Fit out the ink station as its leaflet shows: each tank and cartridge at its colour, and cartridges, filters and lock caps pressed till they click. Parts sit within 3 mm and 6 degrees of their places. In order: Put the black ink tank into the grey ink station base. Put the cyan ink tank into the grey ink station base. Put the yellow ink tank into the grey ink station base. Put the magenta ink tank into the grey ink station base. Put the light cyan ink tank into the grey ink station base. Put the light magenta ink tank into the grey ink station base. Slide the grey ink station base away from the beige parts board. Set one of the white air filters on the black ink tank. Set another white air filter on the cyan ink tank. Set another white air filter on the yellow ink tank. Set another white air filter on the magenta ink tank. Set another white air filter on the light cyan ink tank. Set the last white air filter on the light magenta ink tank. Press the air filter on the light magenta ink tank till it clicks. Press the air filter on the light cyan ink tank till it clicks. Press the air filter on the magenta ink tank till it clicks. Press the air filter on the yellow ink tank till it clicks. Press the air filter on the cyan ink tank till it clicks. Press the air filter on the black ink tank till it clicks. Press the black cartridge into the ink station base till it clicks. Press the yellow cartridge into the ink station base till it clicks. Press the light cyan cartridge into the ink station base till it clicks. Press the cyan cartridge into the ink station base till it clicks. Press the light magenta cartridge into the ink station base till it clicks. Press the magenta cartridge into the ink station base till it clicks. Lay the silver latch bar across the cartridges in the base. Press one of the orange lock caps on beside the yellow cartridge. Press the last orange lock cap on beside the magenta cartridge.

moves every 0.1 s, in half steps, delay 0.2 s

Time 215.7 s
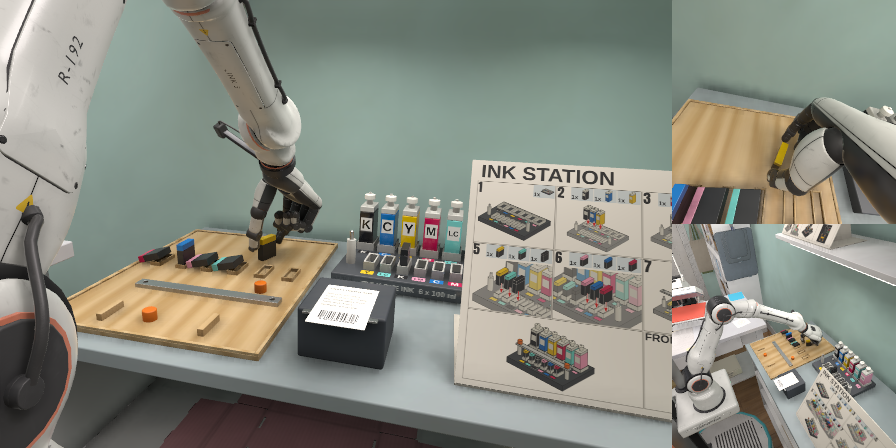C516 R463568471470595508551509586038t522525677i521607678m509562605r486557594l470555584e454456345

R491494500492500471500
R493496499493500468500
R493496499494500474500
R495496498495500482500
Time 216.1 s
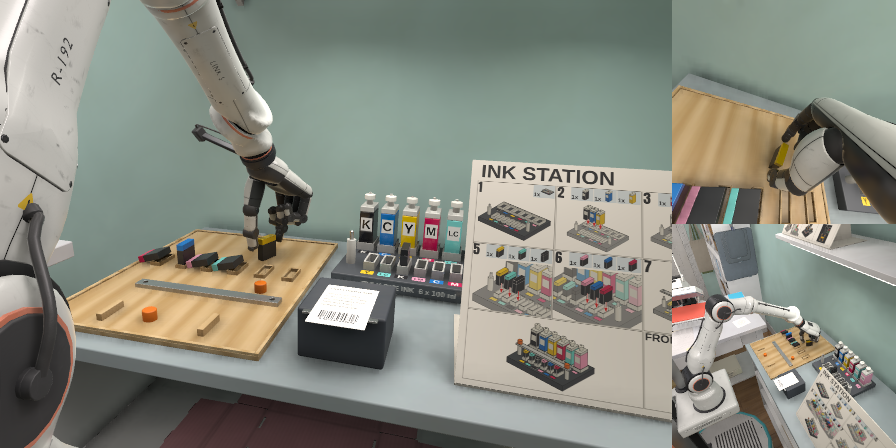C516 R463567471492600501553503585038t522525677i521607678m509562605r486557594l470555584e448457347

R498498496499500489500
R501498497500500496500
hold
hold
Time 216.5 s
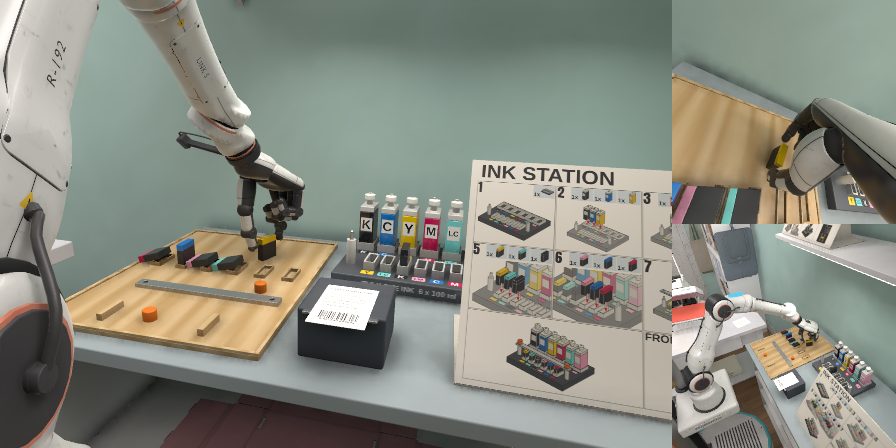C516 R463567471501600500554500584038t522525677i521607678m509562605r486557594l470555584e446457347

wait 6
R506500495500498500500t500506500i500494500
R507502492
R505502493500498500500i500493500
Rt500504500i500493500
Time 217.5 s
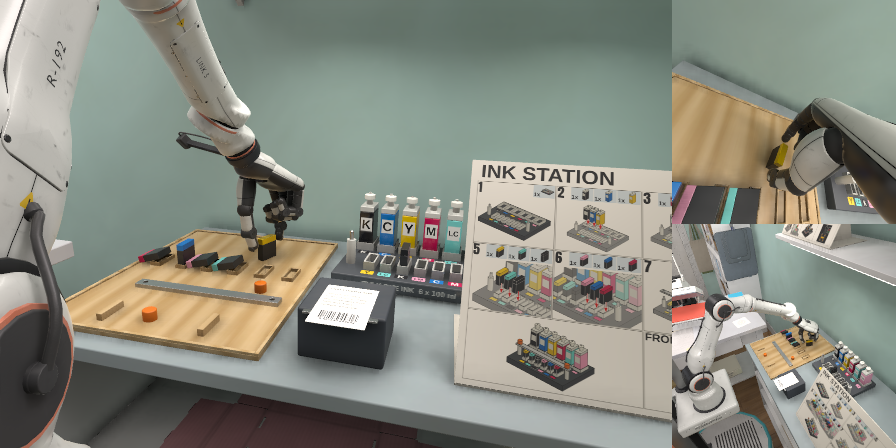C516 R463567470501600499553500585034t522528677i521605679m509562605r486557594l470555584e447457347

R501500497t500504500i500493500
Rt500504500i500493499
Rt500504500i500493499
R501494497t500502499i500496499
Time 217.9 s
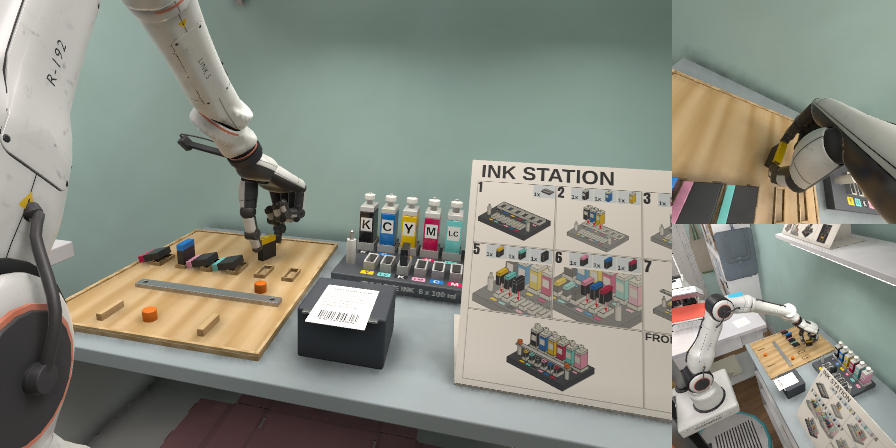C516 R464568470501600499552500585025t522533677i522597679m509562605r486557594l470555584e447457347

R501476497t500506499i500493499m500500497r500501498l500500498
R507458496t501510498i501490498m500499495r500500496l501500496
R528452488500496500500r500500496
R554458477500492500500t500512498i501489498m500500495r500500496l501501496
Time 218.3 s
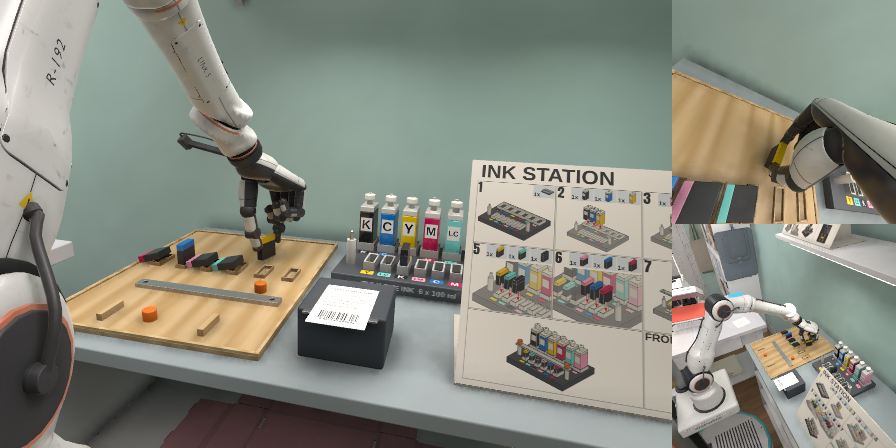C516 R464565470501600499552500585024t521534677i521595678m509562604r486557593l470556583e447456345

R575458471501490502500m500500495r500500496l501501496
R585454468501488502500r500500496
R592452464500488500500t501511498m500500496r500501496l500501497
R591452463500488500500m500500496r499501496l500501497
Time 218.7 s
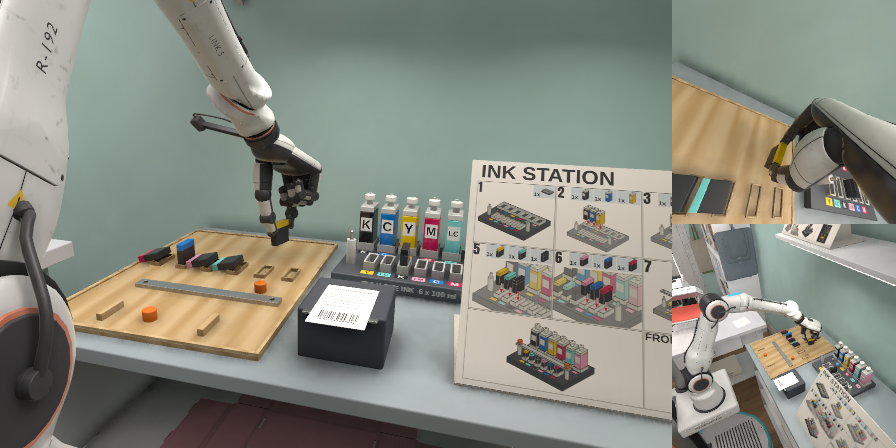C516 R476556465501600500547500588023t521534677i521595679m509562597r486557587l471556578e452451338

R589454464498488501500
R589456464498488501500i502489497m500501496r499501496l500501497
R587468465500488500500
R585482464500488500500
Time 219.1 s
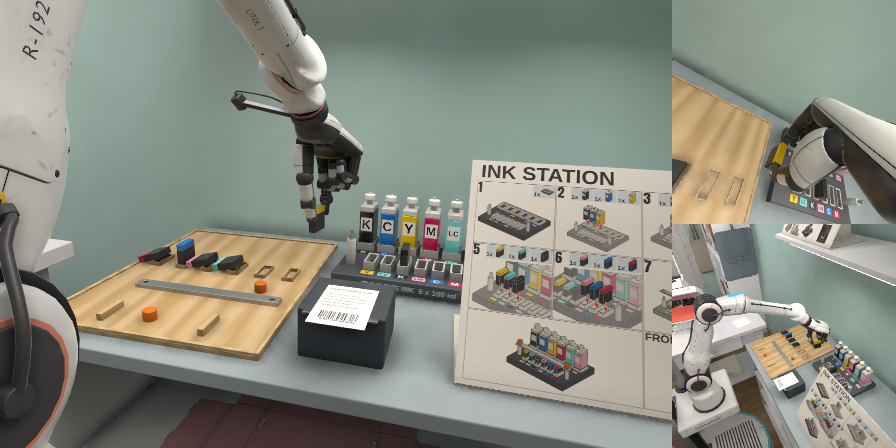C516 R495546457501600500538500592023t521534677i521595679m510562593r486558583l470558575e457449331

R572508470500490500500m500502498r500502499l500501499
R555534476500492500500
R540552482
R527554486499498498500r499502499
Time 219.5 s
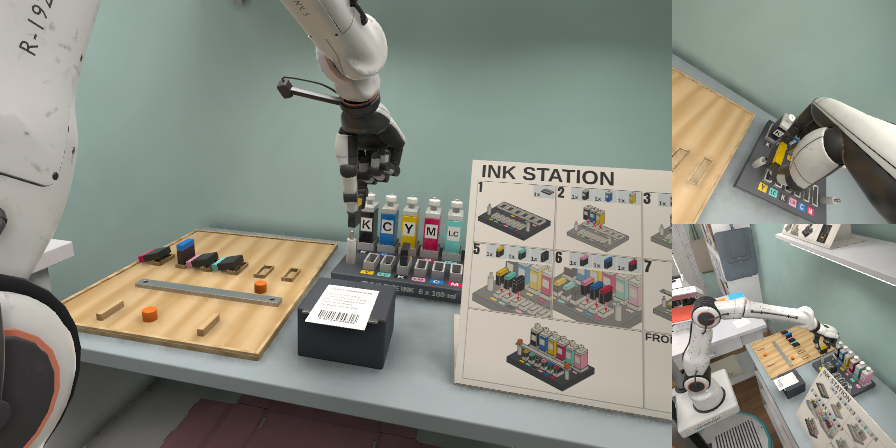C516 R512545451500600500530500595024t521534677i522594678m509564589r486559580l469559572e463450330

R513542491
R506528495
R503512496502500499500
hold
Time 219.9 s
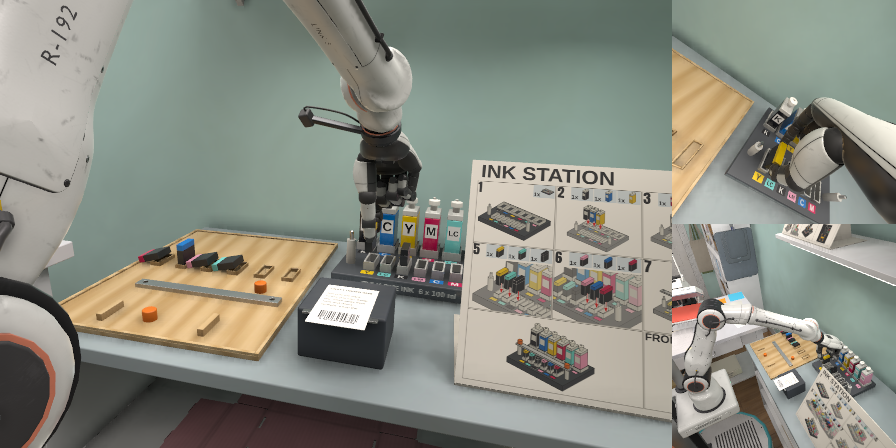C516 R517555449501600499529501596024t521534677i522594678m509564589r485561579l469559572e466451333

R501498497
hold
hold
hold
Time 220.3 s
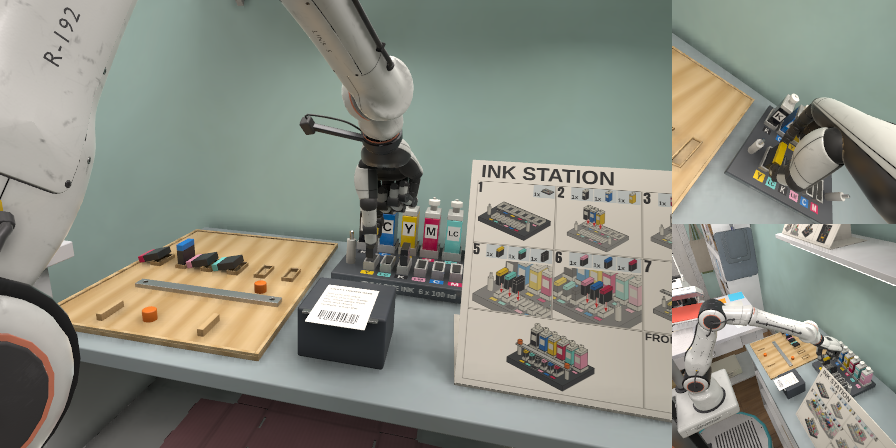C516 R518557448501600500529500596024t521534677i522594678m509564589r485561579l469559572e466451333

hold
hold
R497498499
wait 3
R502500504t502519496i502482495m500499502r500500501l501499501
R505504506501500502500t503530492i504471491
R505504504t504533490i505468489m500499501l501500501
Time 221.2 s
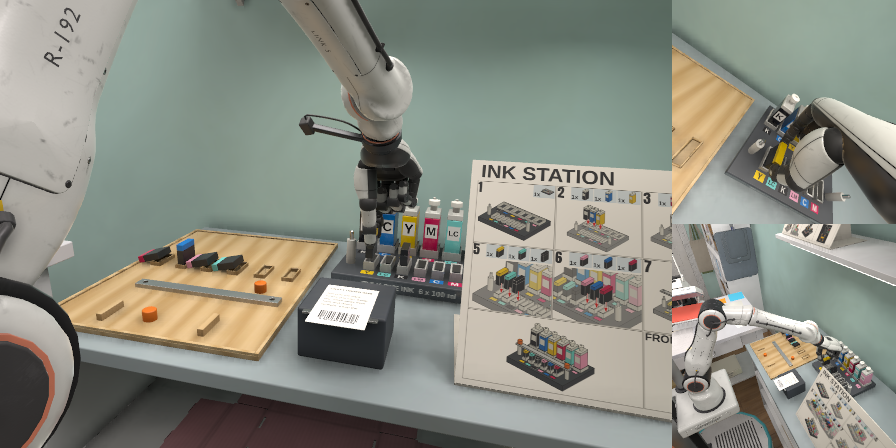C516 R517557449501600500529500596024t521534677i522594678m509564589r485561579l469559572e466452333

Rt504534490i506467489m500500499r500500499
R499498498l500501499
R499502498t503533490
R499508498r500501499
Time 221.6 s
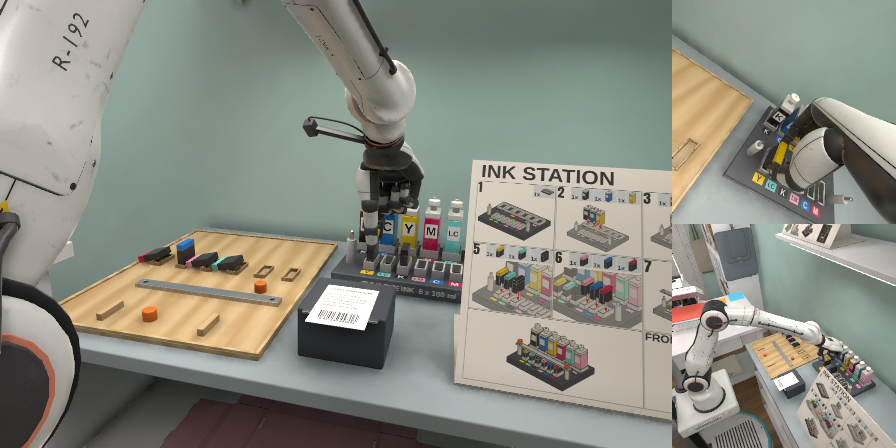C516 R518558450500600500529500596022t522536676i522594678m510563590r485561581l469559573e467452334

R499510498
R499514498
R498520496
R498526496
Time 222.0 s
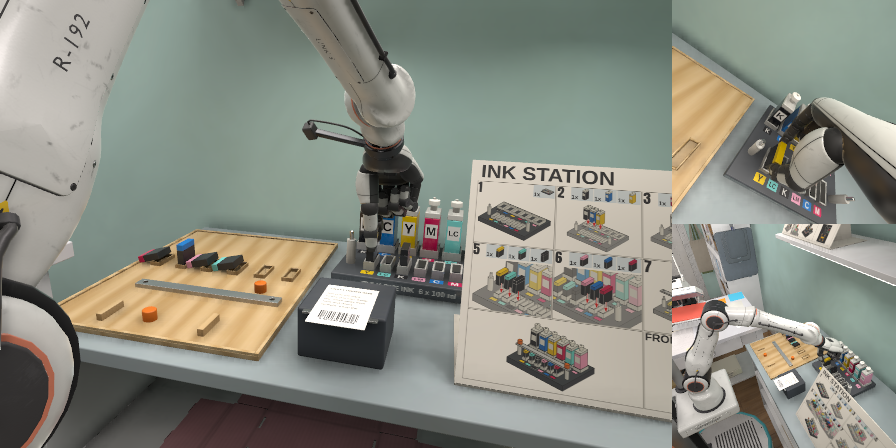C516 R518559450500600500529500596022t521535677i523593678m510563589r486561579l468560572e467453335

R498530496
R497528499
hold
R496514497
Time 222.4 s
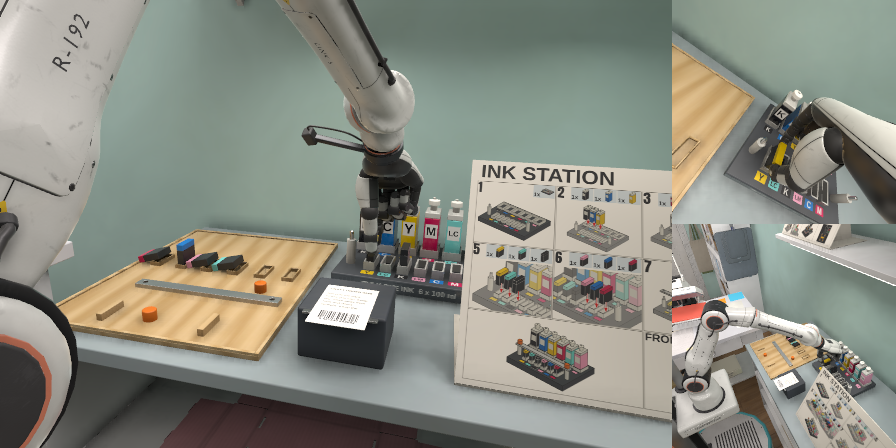C516 R518562450500600501529499596023t521534677i523592678m510563589r486561579l468560572e467453335

hold
hold
R496516497t504541487i505463485
R496520497t504542486i505461484
R495524498
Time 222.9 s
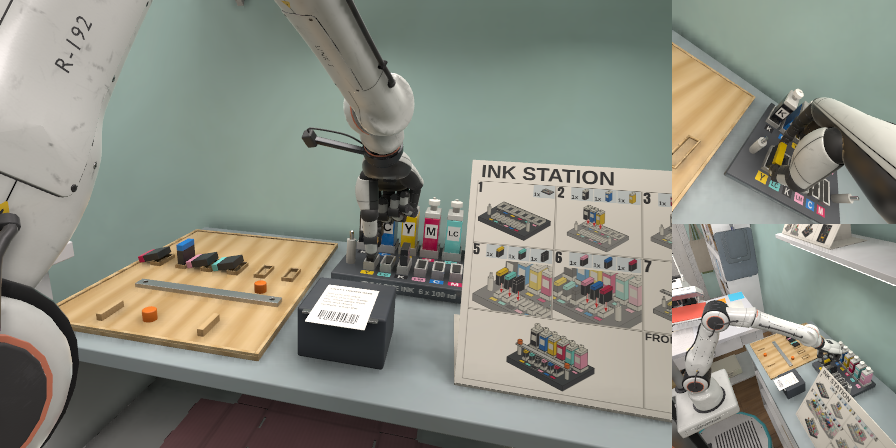C516 R518562450500600501529499596023t521534677i524592678m510563589r486561579l468560572e467453335

R490528498
R494528496t504543486
R498524496498498501500
hold
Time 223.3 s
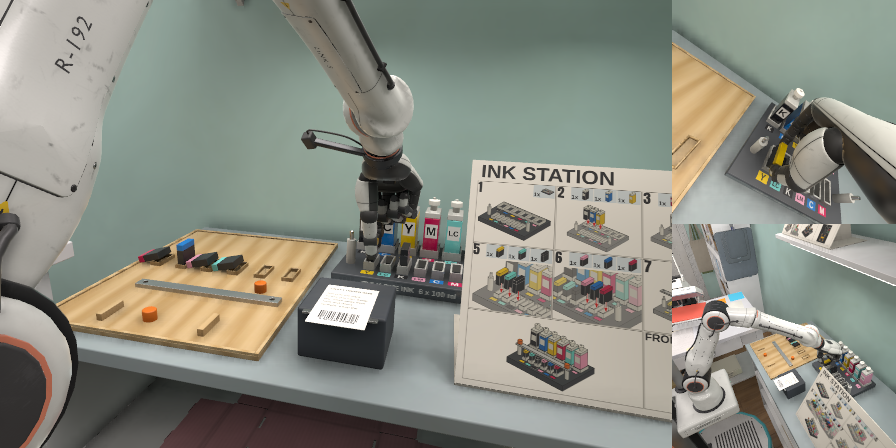C516 R518563450500600501529499596022t520534676i522592678m510563589r486561579l468560572e467453336

hold
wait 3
R498516496
R499510498
R500504500
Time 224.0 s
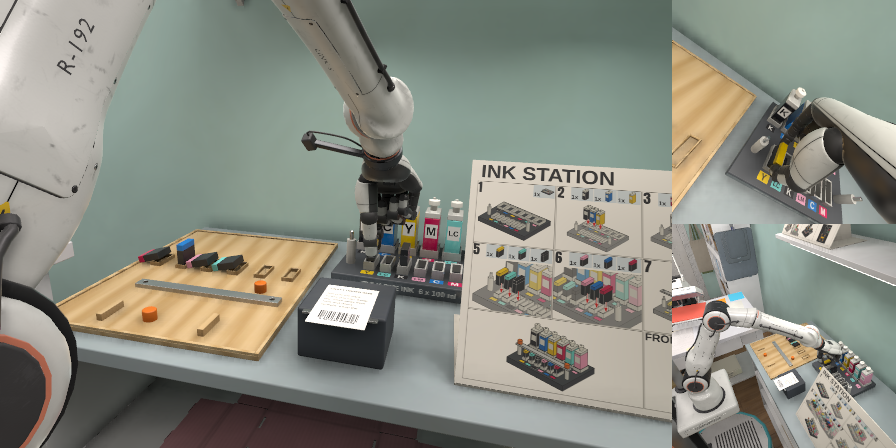C516 R518563450500600500529500596022t520534676i522592678m510563589r486561579l468560572e468454336

R502498499
R502496499
R502494499
hold
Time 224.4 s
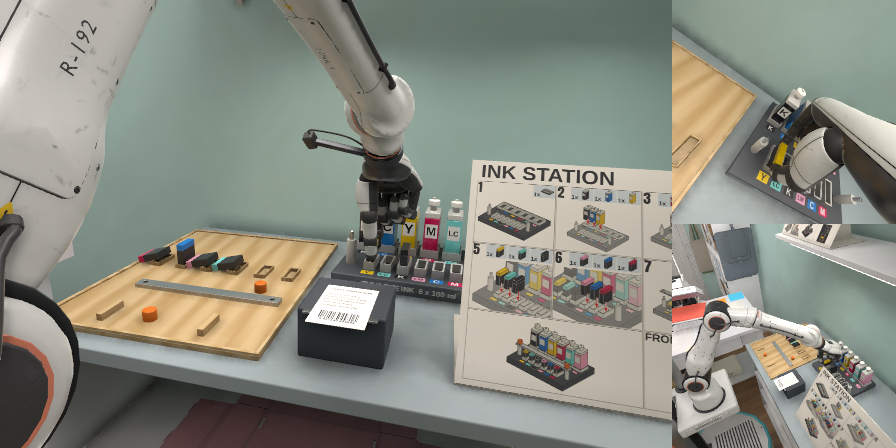C516 R518563450500600499528501596023t520534677i522592678m510563589r486561579l468560572e468454336

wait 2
R502496499t502522495i503480494
R502498499t500499500i500499500
Ri500501500
Rt500499500i500502500
Rt500499500i500502500
R499496498t500499500i500502500
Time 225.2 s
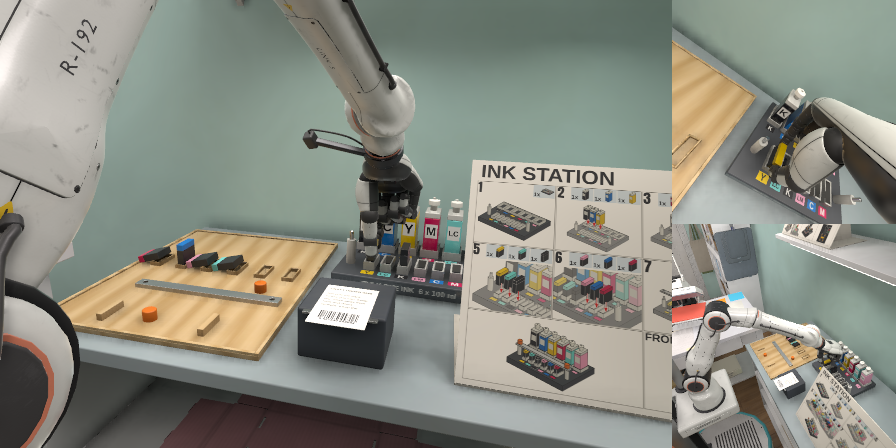C516 R518563450500600500528500596026t521531677i522593678m510563589r486561579l468560572e468454336

R497472499t500494500i500509500m500499506r500497504l501498504
R490450498501500497500t500492499i499511500m500498510r500496505
R466454499497498490500t500496500m499498511r500497510l501497508
R441474503493498481500t501500500m499500509l500499505
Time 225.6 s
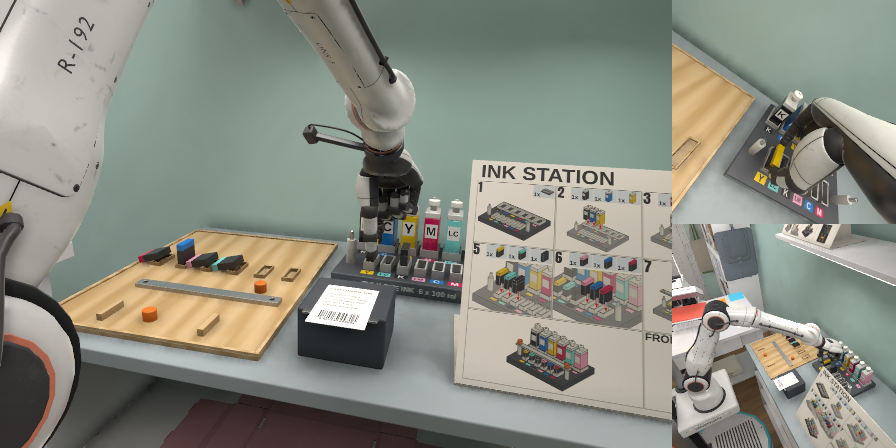C516 R518559450500600500528500596032t521528677i522600678m510563593r486559582l469558574e467453335

R427492506491498478500t501503500i500501500m499500506r500499505l500500505
R423504503493498477500r500500503l501500502
R427510501493498477500m500500502r500500503l501500502
R427512501493496477500r500500503l501500502
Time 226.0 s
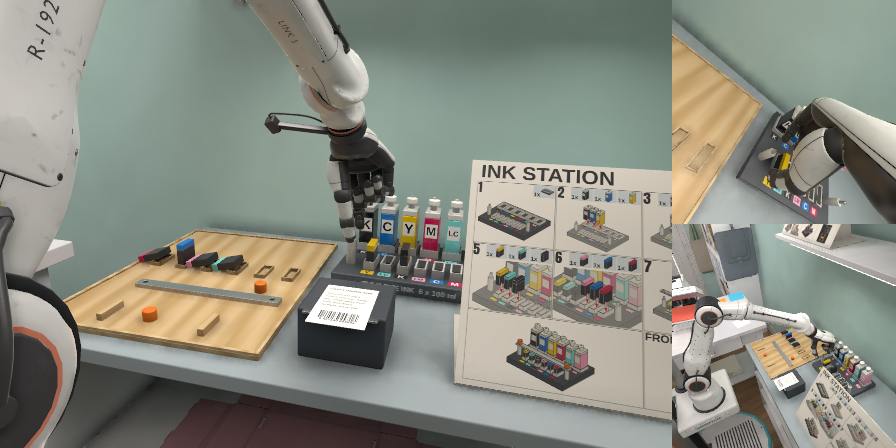C516 R504555451516599495527500596036t522526676i521607678m508561604r486557591l469557581e458449332

R420512502492496475500l500500502
R414514503491498473500l500499502
R405518503491498469500
R393520505491496464500l501499501
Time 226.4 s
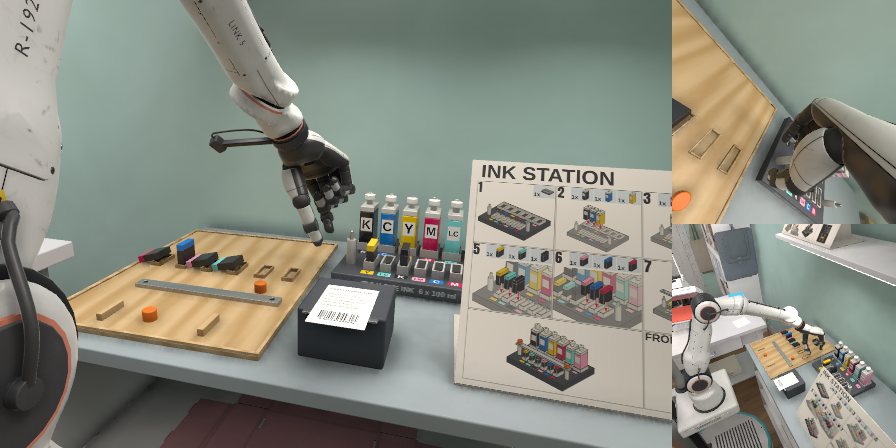C516 R488557451534594490526501597036t522526676i521607678m509561605r486557593l469556584e450449333

R388522505490496463500
R389522503490496462500
R391524502490496463500
R396524503489496465500
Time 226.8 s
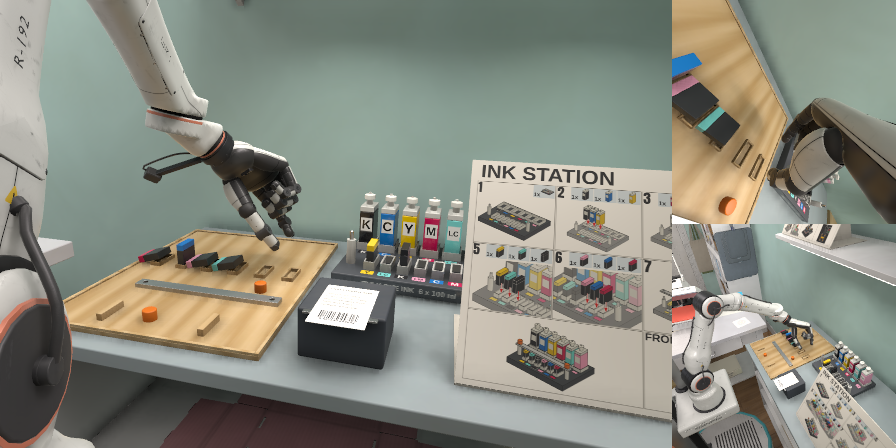C516 R466561453558580485524500597036t522527676i521607678m509561605r486557594l470555585e438453341

R410524503492496471500
R428522499493498477500
R458518497495500485500
R479516497495500491500
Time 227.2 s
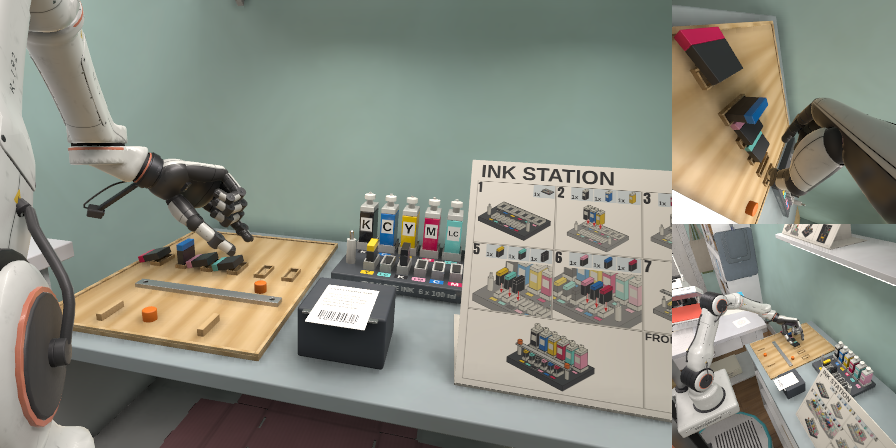C516 R447565454574565483522501598036t522527676i521607678m509561605r486557594l470555585e425462351

R495512498
R499504498
hold
hold
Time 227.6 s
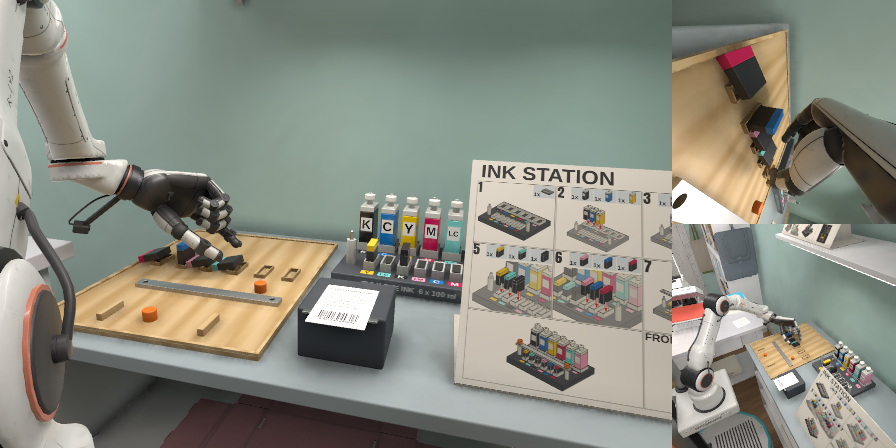C516 R444567454577561482522502598036t522527676i521607678m509561605r486557594l470555585e422465353

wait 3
R504498498
hold
R503498496
hold
hold
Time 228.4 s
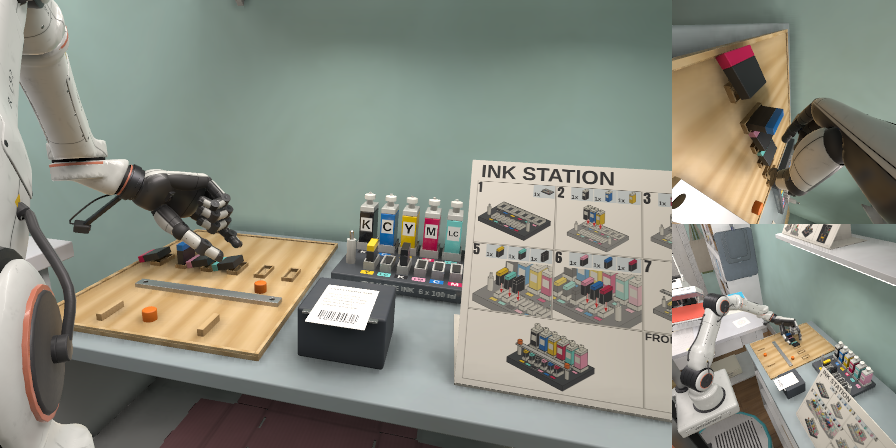C516 R445567454577561482522502598036t522527676i521607678m509561605r486557594l470555585e423465353

R502508499502500499500
R501518497504500498500
R501522497
R501520497
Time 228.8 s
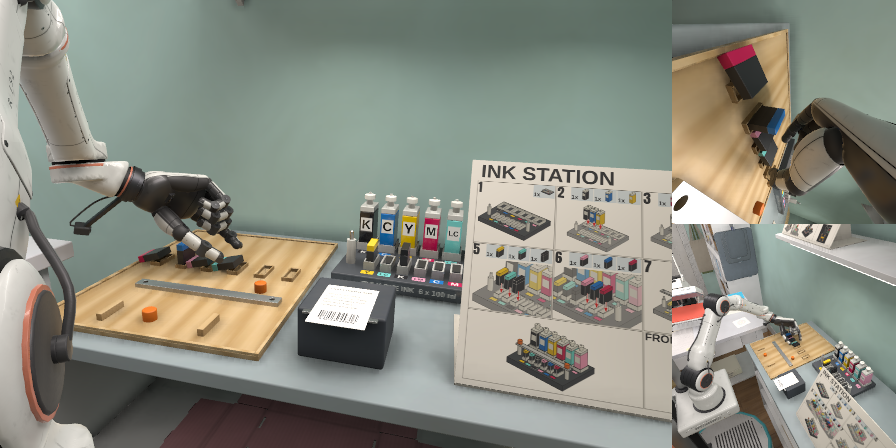C516 R445569454577561482522501598036t522527676i521607678m509561605r486557594l470555585e422465353

R501514497
R501510497
R501504497
hold
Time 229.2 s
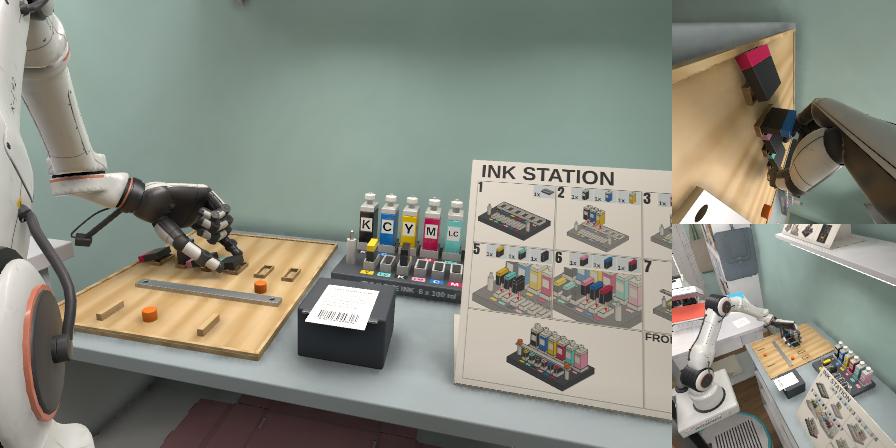C516 R444573454577561482522500598036t522527676i521607678m509561605r486557594l470555585e421467355

hold
R502498499t500503500i500497500
Rt500505500i500494500
hold
Rt500504500i500494500
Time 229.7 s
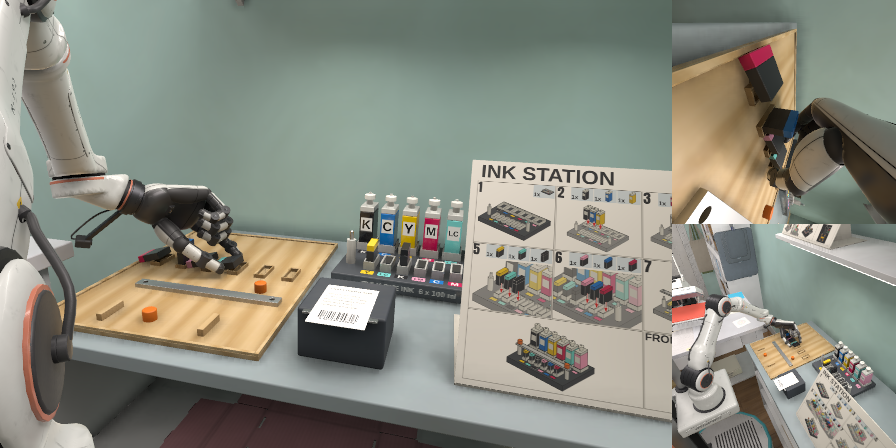C516 R444574454577561483522500598033t522529676i521604678m509561605r486557594l470555585e421468356

Rt500504500i500494500
Ri500494500
Rt500504500i500494499
Rt500504500i500497499
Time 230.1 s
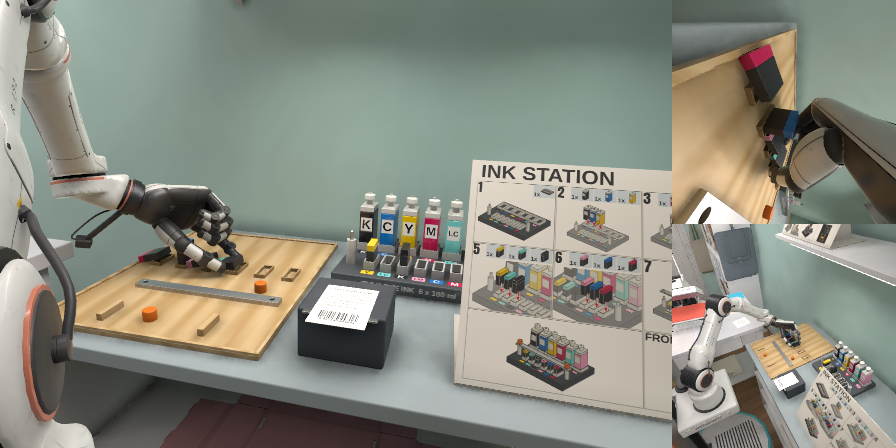C516 R444574454577561483522500598025t522534676i522598678m509561605r486557594l470555585e421468356

Rt500502500i500496499
Rt500507498i500491498m500501497r500501497l500501497
Rt501511497i501487497m500500495r500500496l501500496
Rt501512497r500500496l501501496
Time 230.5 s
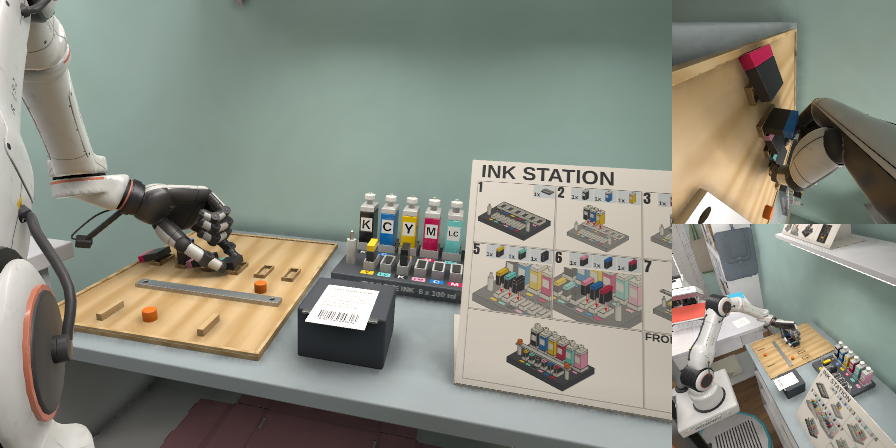C516 R445574454577561482522500598023t521534677i522596678m509562604r486557593l470556584e421468356

Ri502488498m500500495r500500496l501501496
Ri502488497m500500496r500500496
Rm500500496r500501496l500501497
Rm500500496r500501496l500501497
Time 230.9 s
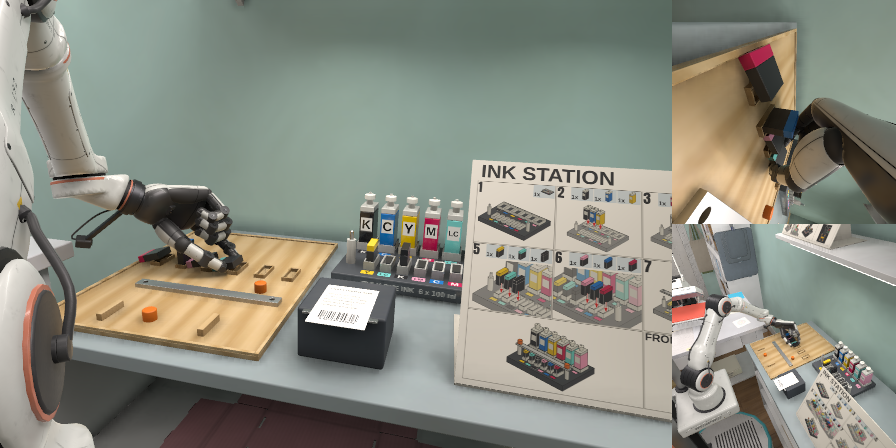C516 R445574454577561483522500598022t522535676i522595678m509562598r486557587l470557579e421468356

R501492497
R502470499501498506500m500500496r500501496l500501497
R504450503504498512500m500500496r499501496l500501497
R505452504505500518500
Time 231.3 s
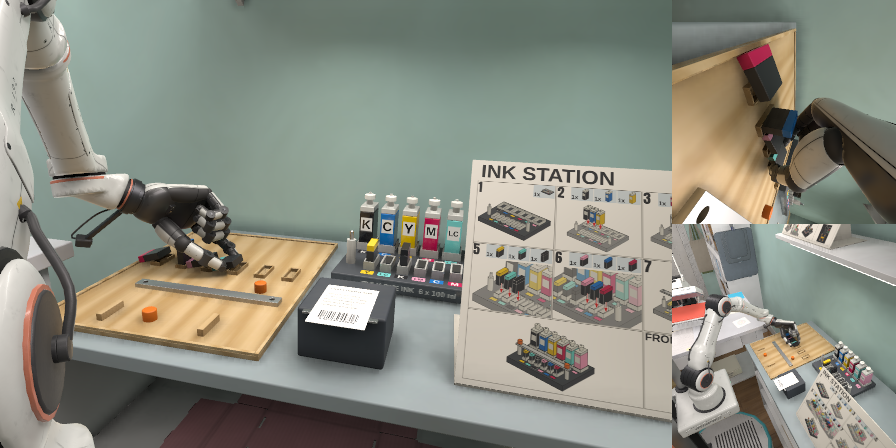C516 R444571454577562483521500598022t522535676i522595678m509562593r486558583l470558575e422466354

R505470506504502525500m500502498r499502498l500501498
R509486509505502531500
R511490512507500537500
R511492512508500538500
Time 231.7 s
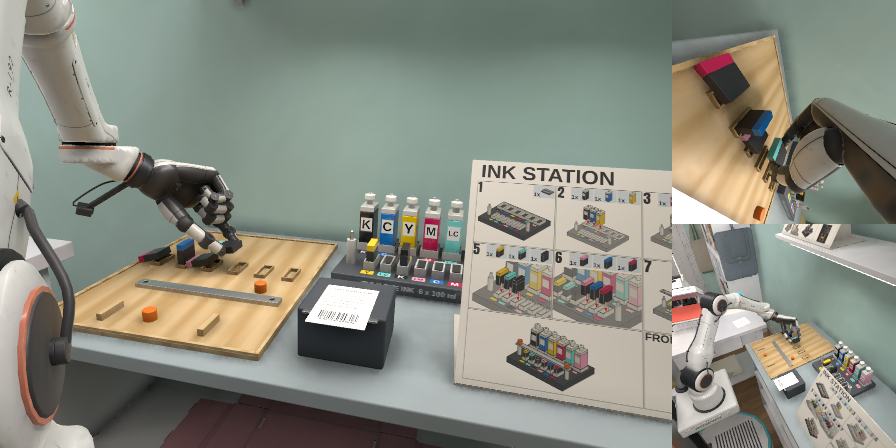C516 R445565456567573485522501598023t522535676i522595678m509563590r486559580l469559573e426461350

R510494511509500540500
R510496511509500540500
R513496512509500540500
R513496512509500540500
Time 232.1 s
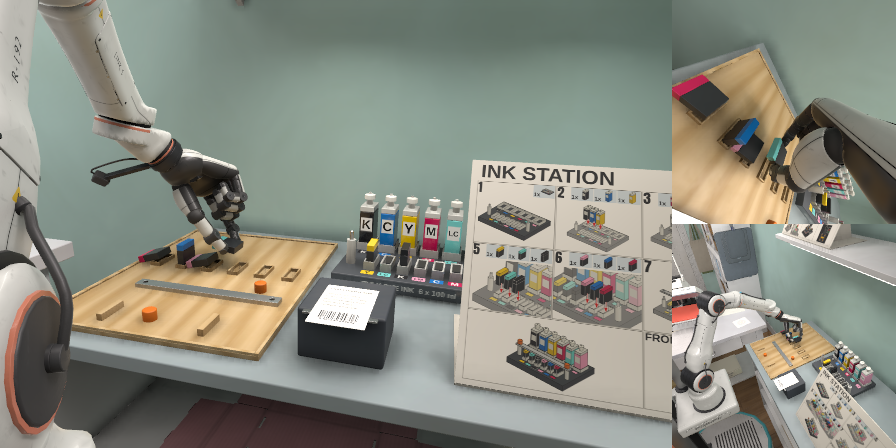C516 R445566459541591490521501598023t522535676i522595678m509564590r485560580l469560572e435455343

R512496510509500540500
R512496510510500537500
R513498512510502537500
R512498510509502536500
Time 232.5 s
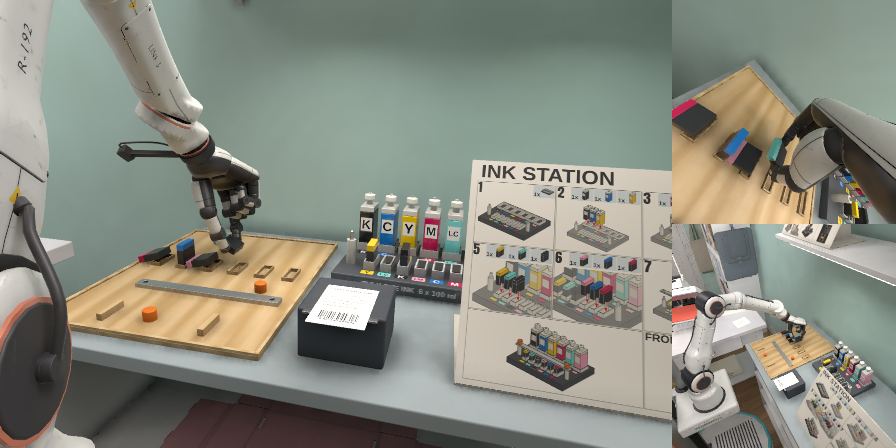C516 R446566462514599496521501598023t522535676i522595678m509564590r485560580l469560572e442453340

R511500508506500530500
R510500506506500526500
R510500506506500526500
R507500505506500524500
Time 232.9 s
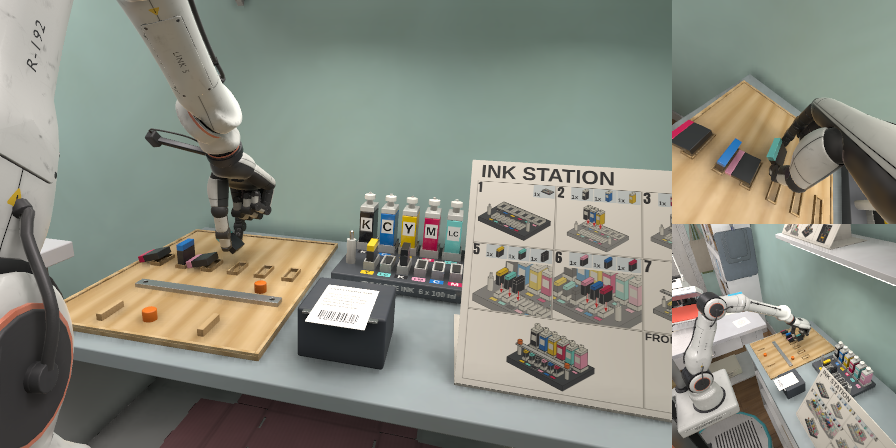C516 R447566465491600502521500598023t522535676i522595678m509564590r485560580l469560572e447453340

R507502505506500524500
R507502505506500524500
R507502505506500526500
R508502507506500530500
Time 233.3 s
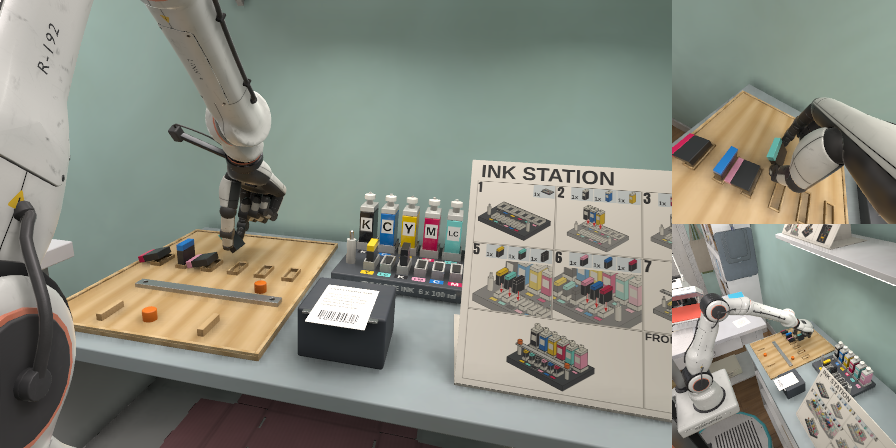C516 R447566467476597505521500598023t522535676i522595678m509564590r485560580l469560572e450453341

R509504509506500535500
R508504512507500537500
R508506512511502539500
R508506512511502539500
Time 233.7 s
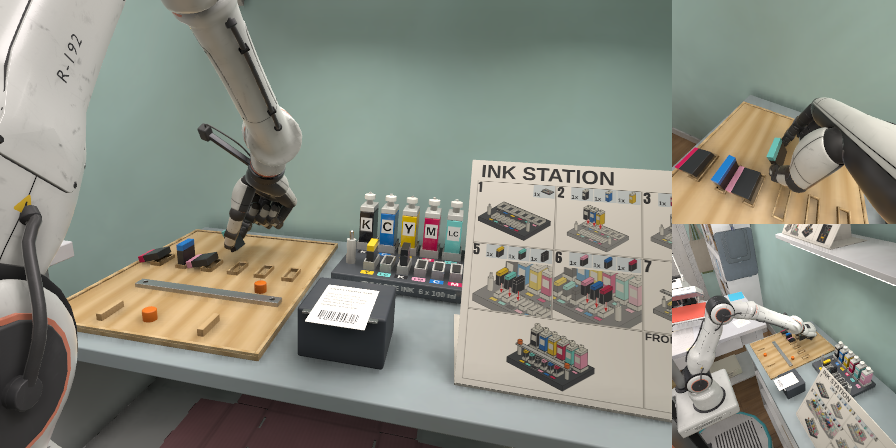C516 R448567470453587510520500598023t522535676i522595678m509564590r485560580l469560572e456457346

R508506512508500538500
R507504510508500534500
R506506508508500529500
R503506505506500521500
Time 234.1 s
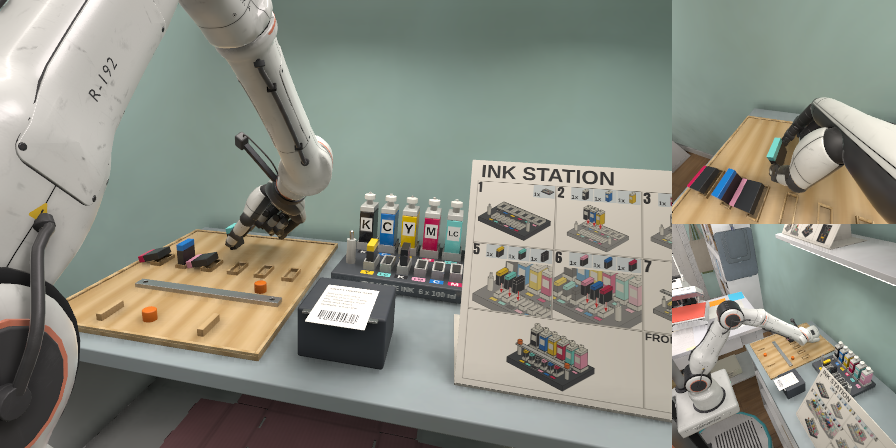C516 R448567473431571515521499598023t522535676i522595678m509564590r485560580l469560572e463463352

R503508501502502513500
R499504498501502506500
R499500498
hold
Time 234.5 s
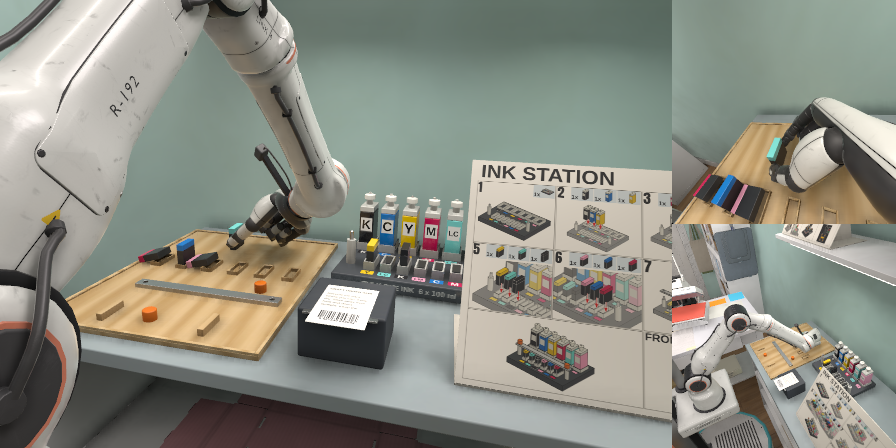C516 R449568475424563518522499598023t522535676i522595678m509564590r485560580l469560572e466466355

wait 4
R499498498
R498498496
hold
R499498498
hold
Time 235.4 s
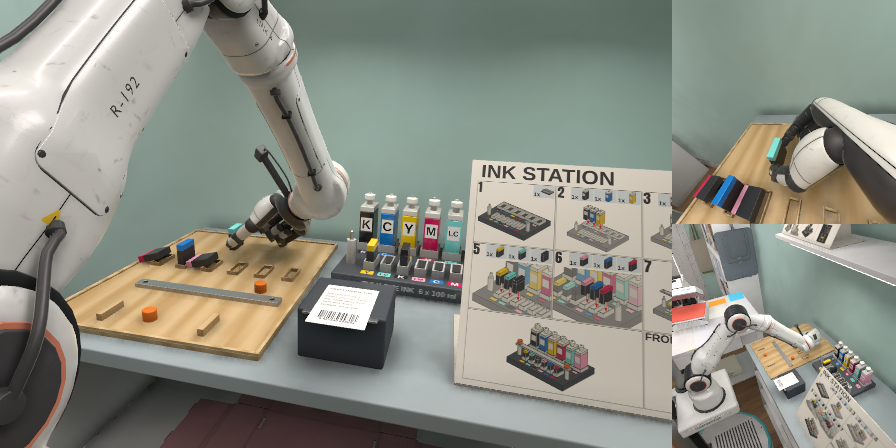C516 R448568474424563518522498598023t522535676i522595678m509564590r485560580l469560572e466466355

hold
R500504500499498503500
R501512502497498504500
R503516501497500504500
R502510499
